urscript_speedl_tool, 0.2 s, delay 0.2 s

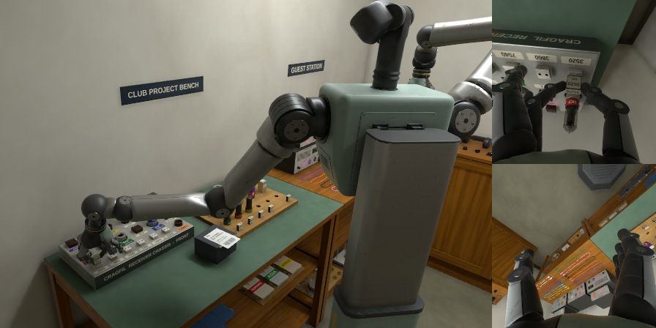R 652 344 1365, 0 100 0, -99 0 -14, 126, tips 0 -75 145, 23 74 147, 0 74 147, -23 74 147. L -459 748 974, -22 94 27, -66 6 -74, 19, tips 0 18 144, 23 -77 145, 0 -18 147, -23 -77 145. Base. Camera 845, 1 38 92, 100 -4 0

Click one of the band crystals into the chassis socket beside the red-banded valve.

speedl(in_tool([0.000, 0.000, 0.000, 0.00, 0.00, 0.00]), a=5) # right
rq_move(0) # right
set_thumb([0.000, 0.000, 0.000]) # right
set_index([0.000, 0.000, 0.000]) # right
set_middle([0.000, 0.000, 0.000]) # right
set_ring([0.000, 0.000, 0.000]) # right
speedl(in_tool([-0.023, -0.028, -0.067, 0.00, 0.00, 0.00]), a=5) # left
rq_move(212) # left
set_thumb([0.000, 0.006, 0.003]) # left
set_index([0.000, 0.000, 0.000]) # left
set_middle([0.000, -0.008, 0.003]) # left
set_ring([0.000, 0.000, 0.000]) # left
set_base([0.000, 0.000, 0.00])
